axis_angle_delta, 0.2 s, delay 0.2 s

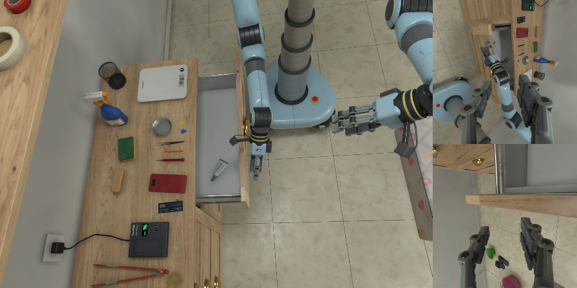R 645 -220 766, 67 -15 -72, -73 -1 -68, 50. L 650 11 1168, -6 -70 -71, -12 -70 70, 42. Camera 950 -179 1878, -36 -16 -92, 0 99 -17

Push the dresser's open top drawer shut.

right position: 0.1 -3.0 0.0; rotation: -0.70 0.53 -0.48 1.5
left position: 0.0 0.0 0.0
